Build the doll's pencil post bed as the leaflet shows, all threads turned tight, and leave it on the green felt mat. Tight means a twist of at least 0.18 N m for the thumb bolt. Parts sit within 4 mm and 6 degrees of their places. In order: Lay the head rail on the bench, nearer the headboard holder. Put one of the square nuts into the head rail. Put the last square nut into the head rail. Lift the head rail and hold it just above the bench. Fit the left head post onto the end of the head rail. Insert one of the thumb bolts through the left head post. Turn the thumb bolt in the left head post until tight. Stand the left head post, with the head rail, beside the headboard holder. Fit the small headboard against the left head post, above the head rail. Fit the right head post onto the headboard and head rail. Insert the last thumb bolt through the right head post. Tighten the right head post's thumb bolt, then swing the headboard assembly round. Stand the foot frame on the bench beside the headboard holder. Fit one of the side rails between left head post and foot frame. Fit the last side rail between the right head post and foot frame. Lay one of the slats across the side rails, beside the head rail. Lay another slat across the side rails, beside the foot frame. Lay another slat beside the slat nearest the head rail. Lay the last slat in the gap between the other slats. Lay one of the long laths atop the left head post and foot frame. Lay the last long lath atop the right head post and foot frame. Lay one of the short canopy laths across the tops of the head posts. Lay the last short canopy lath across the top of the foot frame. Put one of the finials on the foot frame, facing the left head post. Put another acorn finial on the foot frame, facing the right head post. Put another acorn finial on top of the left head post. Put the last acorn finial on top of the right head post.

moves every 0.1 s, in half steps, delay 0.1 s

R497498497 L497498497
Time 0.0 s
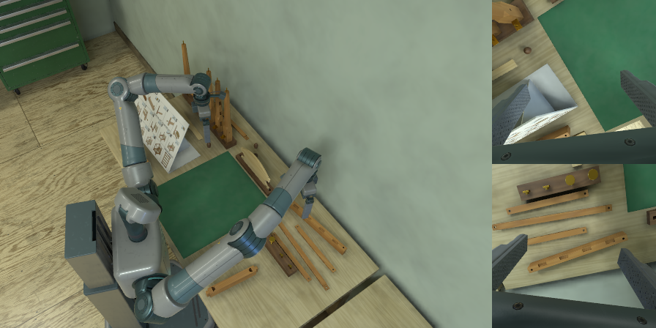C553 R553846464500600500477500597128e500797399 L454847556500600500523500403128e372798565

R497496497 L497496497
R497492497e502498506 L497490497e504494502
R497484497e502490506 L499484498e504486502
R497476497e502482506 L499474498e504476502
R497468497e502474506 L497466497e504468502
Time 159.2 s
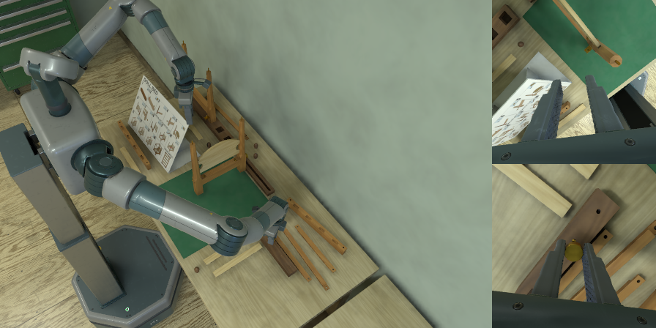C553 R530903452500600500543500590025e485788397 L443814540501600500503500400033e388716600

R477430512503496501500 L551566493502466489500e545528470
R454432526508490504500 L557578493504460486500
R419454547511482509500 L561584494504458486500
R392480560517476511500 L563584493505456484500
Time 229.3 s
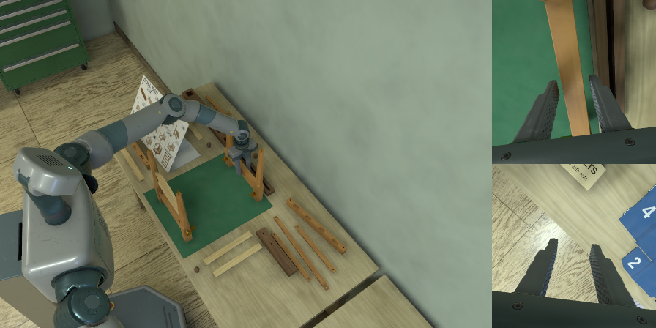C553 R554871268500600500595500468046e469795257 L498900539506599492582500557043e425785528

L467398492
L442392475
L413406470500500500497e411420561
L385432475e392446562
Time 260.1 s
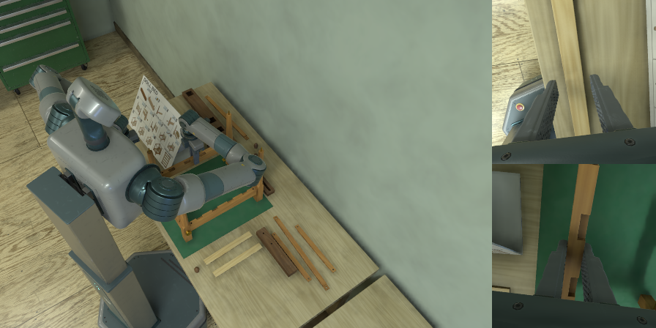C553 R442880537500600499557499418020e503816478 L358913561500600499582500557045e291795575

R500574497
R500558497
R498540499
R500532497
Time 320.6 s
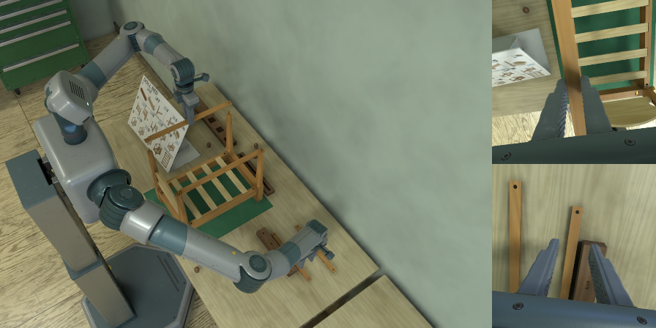C553 R562897423500600500418499443042e503797371 L442814539500600499556500417019e385758601

hold
hold
hold
hold
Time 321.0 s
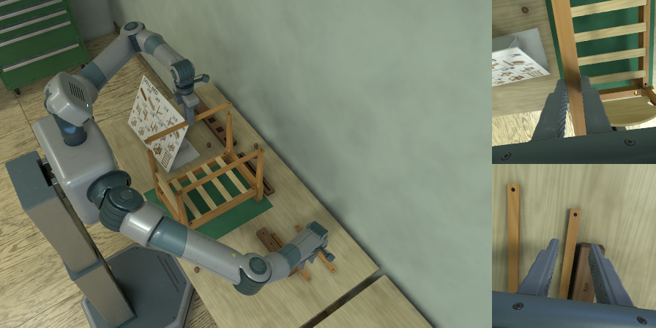C553 R562898422500600500417500444042e503796370 L442814537500600500556500417019e386758600

R497496501
hold
hold
R498506499 L497504497
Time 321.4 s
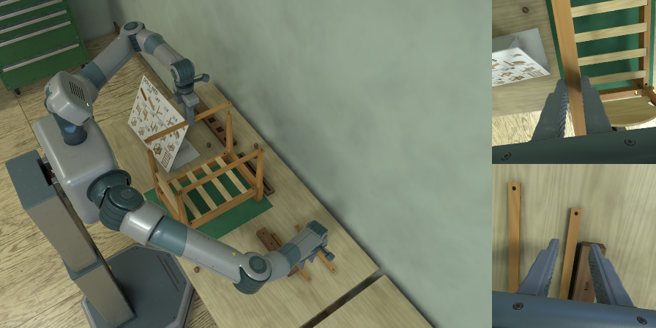C553 R562897422500600500418500443042e503796370 L442814538500600500556500417019e386758600

R497516501 L497510497
R497536501 L497526497
R498554499 L498536499
R500562500 L498536499
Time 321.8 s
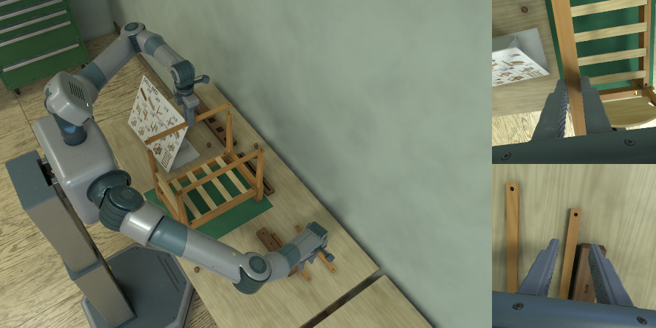C553 R562900422499600500418500443042e503798371 L442816537500600500556500417019e386759600

R499560497 L497528501
R500546500 L496516500
R498530499
R498516499
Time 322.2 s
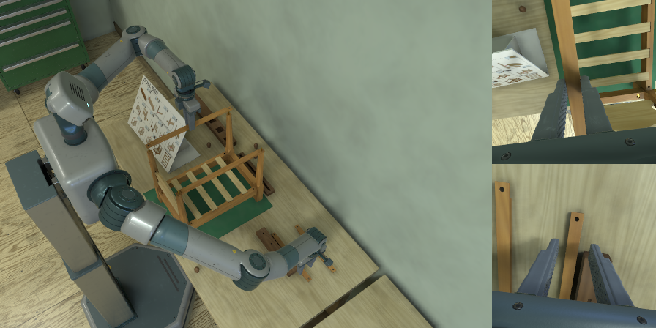C553 R563910422499600500417499444042e502803376 L442821537499600500556500417019e386763600

hold
hold
hold
hold
hold
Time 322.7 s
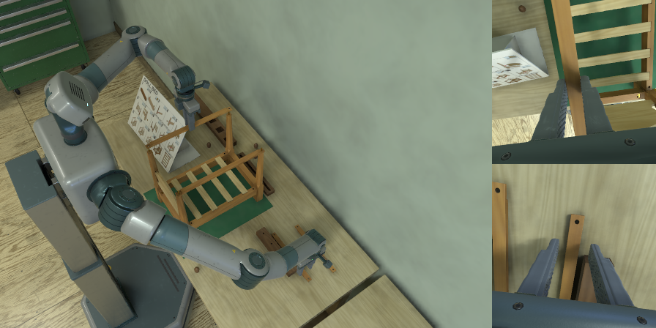C553 R563913422500600500418500443042e502805377 L442821537500600500556500417019e386763600

hold
R496496500
hold
R497496503
hold
R497496501
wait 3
L496502500
hold
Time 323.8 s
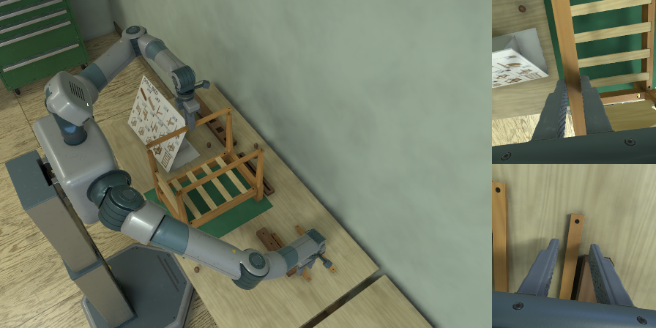C553 R563912422500600500418500443042e502805377 L442821537500600500556500417019e386763600

L495506502
L495508502
L496510500
L496512500
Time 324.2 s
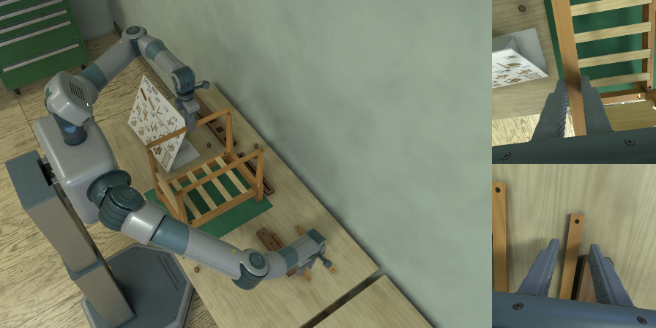C553 R563912422500600500418500443042e502805377 L442822537500600500556500417019e386763600

L497514501
L497518501
L497522501
L496526500
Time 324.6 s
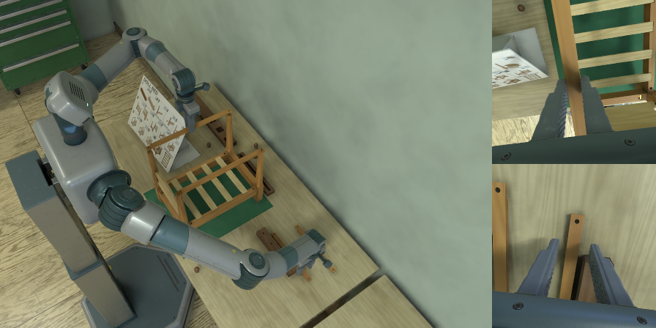C553 R563912422500600500418500443042e502805377 L442825537500600500556500417019e385765600

L496524500
L496518500
hold
hold
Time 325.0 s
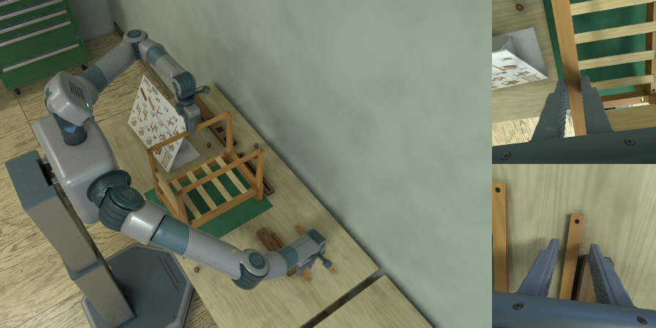C553 R563912422500600500418500443042e502805377 L442829537499600500556500417019e385768600

hold
R497504501 L497498501500500500517
R497514501
R497526501 L497490501
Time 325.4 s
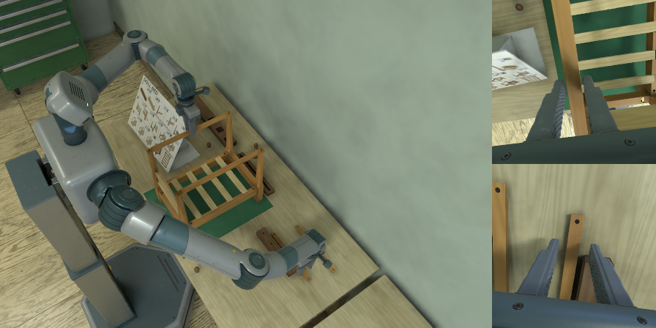C553 R563913422500600500418500443042e502805377 L441829537499600500556500417036e385768600

R498536499 L498478499
R497534501501500498500 L498460499
R496526500 L496450498
R496512498 L496452500
